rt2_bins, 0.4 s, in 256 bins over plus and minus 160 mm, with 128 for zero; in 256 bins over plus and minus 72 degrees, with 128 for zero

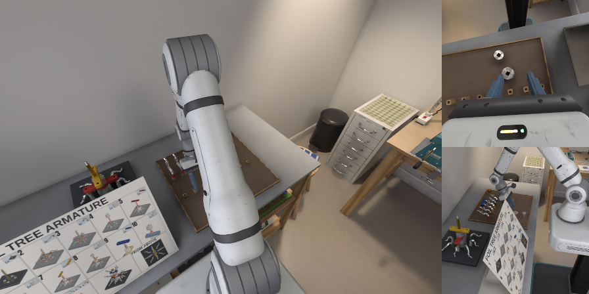R 414 -104 86, -49 6 -87, 12 99 1, 50. Base. Camera -10 104 781, 57 -39 -72, -57 -82 0

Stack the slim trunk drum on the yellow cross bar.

0 115 116 112 128 128 128 138 128 128 128
